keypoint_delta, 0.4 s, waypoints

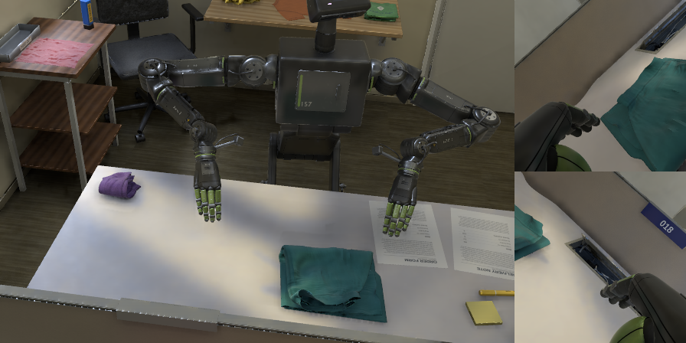R -78 1147 1360, 6 98 -20, 13 -21 -97, 96, tips 15 -13 123, 21 105 124, 4 106 126, -13 107 121, -28 104 102. L 429 1140 1315, -9 98 -19, 33 21 92, 96, tips 15 12 123, 21 -105 124, 4 -106 125, -13 -107 122, -28 -104 102. Base. Camera 2027, 2 60 80, 100 -4 0

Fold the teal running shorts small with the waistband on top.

R463499536498497508486504506t500500500i500500500m500500500r500500500l500500500 L518500538508498505505505505t500500500i500499500m500500500r500500500l500500500 B500500500
